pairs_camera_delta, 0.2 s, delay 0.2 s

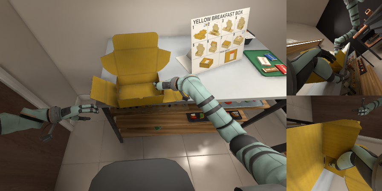R 83 -62 675, -14 -24 96, -98 14 -11, 0, tips 12 35 104, 18 44 105, 2 44 105. L -224 85 533, 61 27 75, -72 58 37, 50, tips 12 -8 104, 18 -71 105, 3 -71 105. Base. Camera 1403, 1 -58 -81

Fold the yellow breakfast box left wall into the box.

R: position x=+0 y=+1 z=+3 rotation rx=+0.4 ry=-0.2 rz=+0.0 thumb thumb_x=+6 thumb_y=+36 thumb_z=-24 index index_x=-3 index_y=-27 index_z=-17 middle middle_x=+2 middle_y=-12 middle_z=-7 | L: position x=-58 y=-59 z=+43 rotation rx=-0.3 ry=+0.6 rz=+0.5 grip=+1 thumb thumb_x=+0 thumb_y=+0 thumb_z=+1 index index_x=+0 index_y=+0 index_z=+0 middle middle_x=+0 middle_y=+0 middle_z=+0 | base forward=+0 left=+0 turn_left=+0.0
